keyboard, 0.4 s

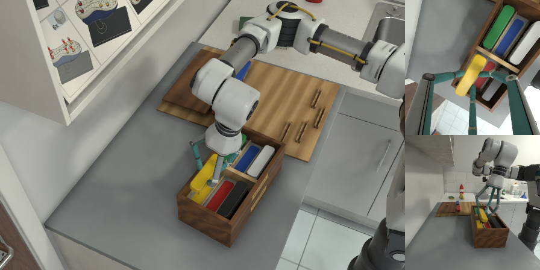R 16 926 704, -18 98 12, 82 22 -52, 37, tips 0 -29 200, 19 12 199, -20 12 199. Base. Camera 1087, 0 74 67, 100 0 0

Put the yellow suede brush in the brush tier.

> f15 x15
